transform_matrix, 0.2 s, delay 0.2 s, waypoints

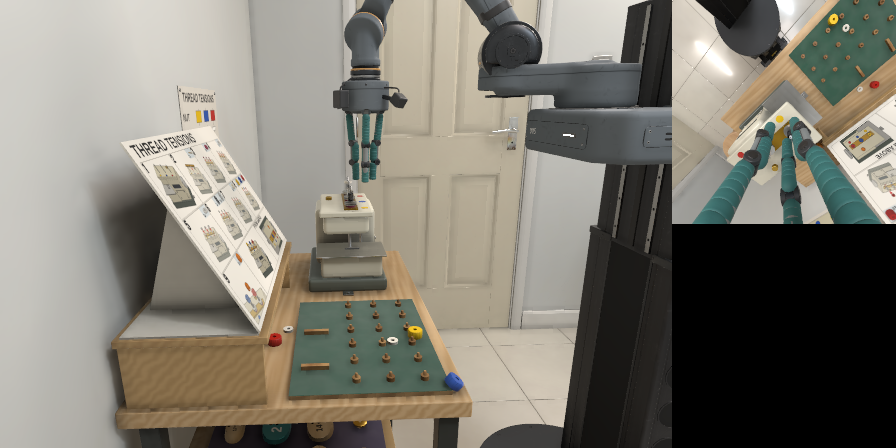R 479 -132 261, 1 0 -100, 3 100 0, 28. Base. Camera 561 832 413, -2 -96 -26, -100 2 -2
matrix: -0.999 0.033 0.012 0.479 0.033 0.999 -0.004 -0.132 -0.013 -0.004 -1.000 0.261; gripper: 0.028
base: 0.000 0.000 0.000

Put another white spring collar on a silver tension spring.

matrix: -1.000 -0.004 0.005 0.461 -0.004 1.000 -0.002 -0.037 -0.005 -0.002 -1.000 0.244
